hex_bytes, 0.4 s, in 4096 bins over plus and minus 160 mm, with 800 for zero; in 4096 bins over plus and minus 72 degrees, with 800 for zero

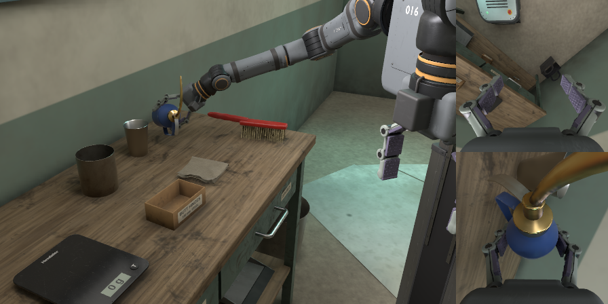R -210 510 1289, -80 60 3, -60 -80 -5, 75. L 223 269 412, 0 100 0, 31 0 -95, 106. Camera 599, 0 44 90, 100 0 0

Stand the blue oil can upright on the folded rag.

8B88087A98047EA63361D801801804800800800000
